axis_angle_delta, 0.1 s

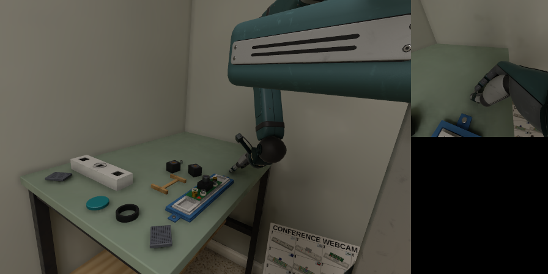R 427 -127 819, 62 27 -74, 40 -92 0, 3, tips 16 33 124, 16 57 125, 6 44 66. Base. Camera -107 387 1133, 79 -55 -26, -55 -83 8

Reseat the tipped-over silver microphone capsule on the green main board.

position: 1.1 0.5 0.1; rotation: 0.00 0.00 1.00 1.0; gripper: 0.0; thumb: 0.0 0.4 -0.1; index: 0.1 -0.4 -0.1; middle: 0.0 0.0 0.0
base: 0.0 0.0 0.0
